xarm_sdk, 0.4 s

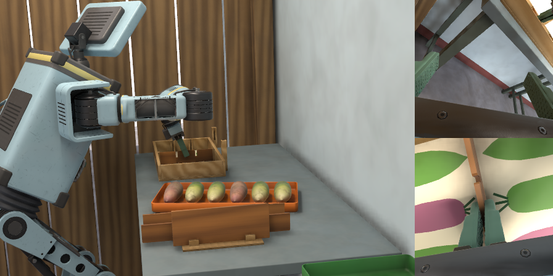R 472 -118 45, 32 -14 -94, -40 -92 0, 5. L 199 264 -6, 77 -58 -27, -36 -75 56, 110. Base. Camera -596 -2115 585, 49 84 -21, 86 -51 -5
right.set_servo_cartesian([472.4, -118.0, 45.2, 179.8, -20.2, -23.2])
right.set_gripper_position(39)
left.set_servo_cartesian([199.4, 264.2, -6.3, 115.9, -51.6, 32.1])
left.set_gripper_position(850)
base.move(0.0, 0.0, 0.0)

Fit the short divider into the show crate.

right.set_servo_cartesian([471.7, -117.3, 44.2, 179.8, -20.2, -23.2])
right.set_gripper_position(147)
left.set_servo_cartesian([199.4, 264.3, -6.3, 115.9, -51.6, 32.1])
base.move(-0.2, -0.2, 0.0)
